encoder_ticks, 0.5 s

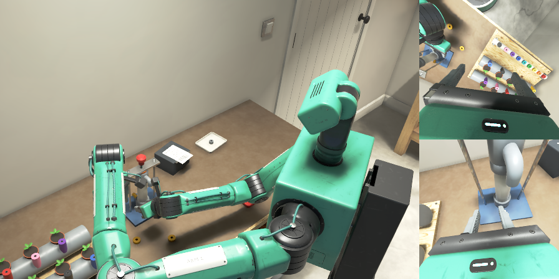R joints 30 3 -53 87 -24 -89 -108, 650 -28 91, 71 -31 -63, -40 -92 1, 44. L joints 91 47 -82 103 92 -98 55, 585 242 350, 0 0 -100, 0 100 0, 110. Torso joints 721. Base. Camera 14 989 1346, 28 -74 -61, -91 -41 7
2388,2083,1445,3043,1778,1033,824,44,3080,2586,1116,3214,3098,930,2678,110,721,0,0,2048

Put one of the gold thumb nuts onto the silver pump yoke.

2426,1983,1556,2962,1992,930,731,44,3080,2586,1116,3215,3098,930,2679,110,721,0,0,2048
